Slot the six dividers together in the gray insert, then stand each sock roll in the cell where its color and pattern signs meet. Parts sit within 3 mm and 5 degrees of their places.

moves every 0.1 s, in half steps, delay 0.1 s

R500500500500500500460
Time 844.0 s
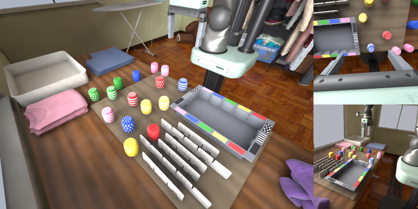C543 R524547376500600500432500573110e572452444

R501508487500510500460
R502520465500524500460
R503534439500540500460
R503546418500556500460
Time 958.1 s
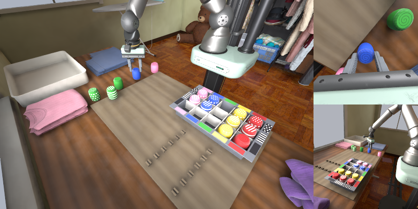C543 R472597418500600500400500504041e520476463

R531420463
R556450434
R569478418
R574494414
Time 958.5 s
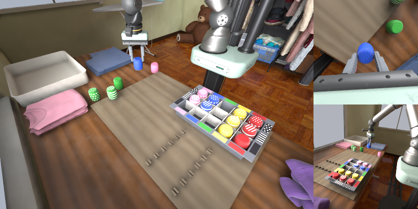C543 R479580410500600500400500504041e531467461

R575502411e510494458
R575502411
R575500411
R577500411
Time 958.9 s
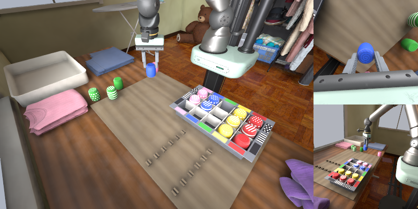C543 R498580388500600500400500504041e535465448

R577500411
R575500411
R574500412
R575500411e503516445
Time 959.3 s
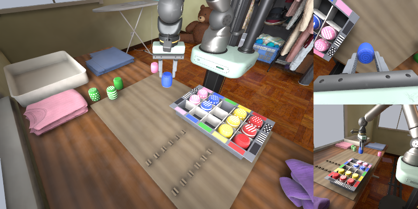C543 R513580371500600500400500504041e536466438

R575500411
R574500412
R569506418
R559514430
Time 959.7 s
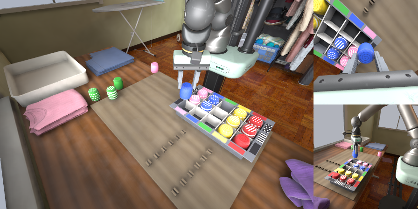C543 R530580351500600500400500504041e538470425

R539524455
R521528477
R509518490
hold
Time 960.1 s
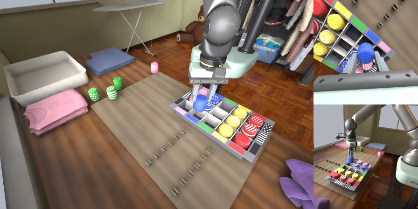C543 R539585340500600500400500504041e539475414

R498500501
hold
R500504500
R500520500
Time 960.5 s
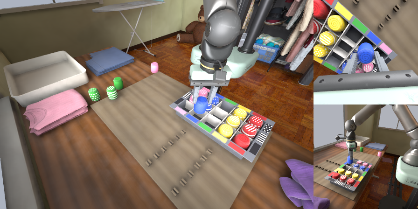C543 R539585339500600500400500504041e539475414

R498540501
R500552500
R501554502e484526480
R500540500
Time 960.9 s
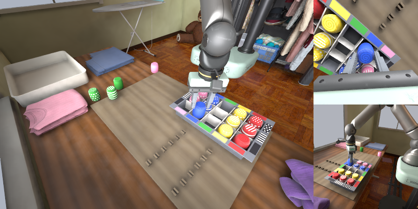C543 R539593340500600500400500504041e537478411

R500526500
R500512500
R500504500
hold
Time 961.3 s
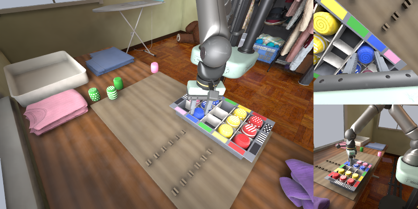C543 R539600340500600500400500504041e535482408

R500500500
R500500500500500500514
hold
hold
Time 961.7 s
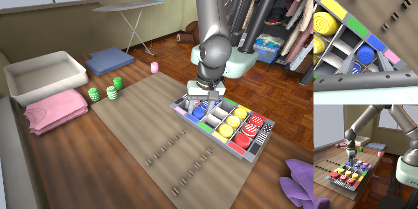C543 R539600340500600500400500504055e536482408

hold
R500496500
R500478500
R494456502
R469448514
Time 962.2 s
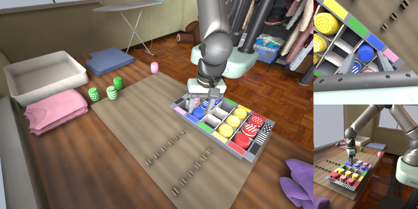C543 R539596340500600500400500504055e536481409

R439450525
R415470536
R402492541
R394502542e457510540
